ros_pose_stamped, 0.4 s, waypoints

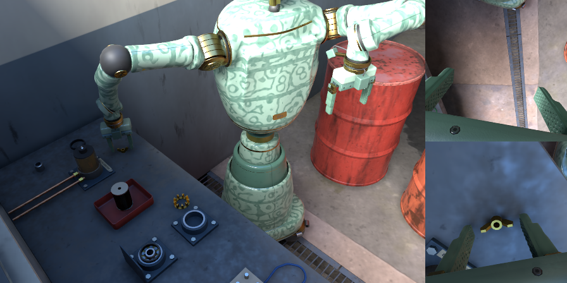R -56 -592 25, 1 0 -100, 16 99 0, 62. L 406 55 329, 0 0 -100, 0 100 0, 110. Base. Camera 1077 -598 958, -71 24 -66, 37 93 -5
right_pose: {position: {x: -0.0556, y: -0.5923, z: 0.0246}, orientation: {x: 0.083, y: 0.997, z: 0.000, w: 0.003}}
right_gripper: {position: 0.0624}
left_pose: {position: {x: 0.4055, y: 0.0552, z: 0.3287}, orientation: {x: 0.001, y: -1.000, z: 0.002, w: 0.000}}
left_gripper: {position: 0.1100}
base: {forward: 0.0000, left: 0.0000, turn_left: 0.000}

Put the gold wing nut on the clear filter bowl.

right_pose: {position: {x: -0.0553, y: -0.5927, z: 0.0151}, orientation: {x: 0.082, y: 0.997, z: -0.001, w: 0.003}}
left_pose: {position: {x: 0.4057, y: 0.0554, z: 0.3286}, orientation: {x: 0.001, y: -1.000, z: 0.001, w: 0.000}}
base: {forward: 0.0000, left: 0.0001, turn_left: 0.000}
